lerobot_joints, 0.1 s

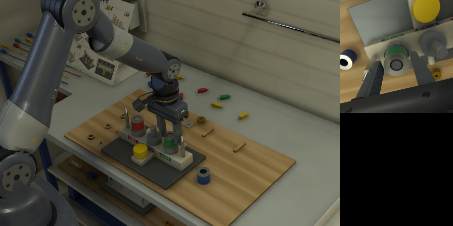R joints -4 44 87 0 48 -5, 526 30 869, 1 0 -100, -14 99 0, 45. Torso joints 500. Base. Camera -160 -925 1768, 48 66 -57, 78 -62 -7
{"j1.pos": -3.6, "j2.pos": 44.1, "j3.pos": 87.3, "j4.pos": 0.1, "j5.pos": 48.1, "j6.pos": -4.7, "grip.pos": 41, "t1.pos": 500.4, "forward.pos": 0.0, "left.pos": 0.0, "turn_left.pos": 0.0}

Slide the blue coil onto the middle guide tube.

{"j1.pos": -3.4, "j2.pos": 41.5, "j3.pos": 86.6, "j4.pos": 0.1, "j5.pos": 51.5, "j6.pos": -4.4, "grip.pos": 41, "t1.pos": 500.5, "forward.pos": 0.2, "left.pos": 0.0, "turn_left.pos": 0.0}
